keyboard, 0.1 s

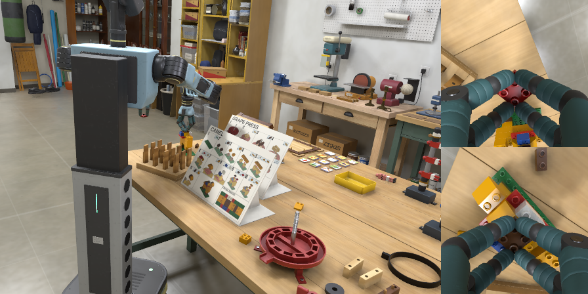R -152 592 1982, 0 100 0, 95 0 -32, 0, tips 20 -7 129, 19 8 130, -19 7 129, -19 -8 130. L -374 500 1905, 0 100 0, -21 0 98, 0, tips 19 7 130, 19 -8 130, -19 -8 130, -19 8 130. Base. Camera 1501, 2 33 94, 100 -7 0

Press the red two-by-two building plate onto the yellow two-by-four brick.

R> f2
